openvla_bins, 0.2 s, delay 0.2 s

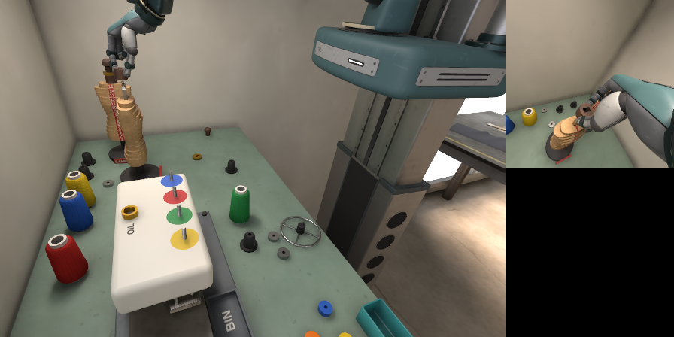R -320 -240 621, -22 93 31, -87 -33 36, 13, tips 15 27 125, 15 66 126, 7 44 65. Base. Camera 478, 7 -84 -54

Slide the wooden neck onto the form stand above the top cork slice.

128 134 132 128 128 128 0 128 128 128 128 128 128 128 128 128 128 128 128
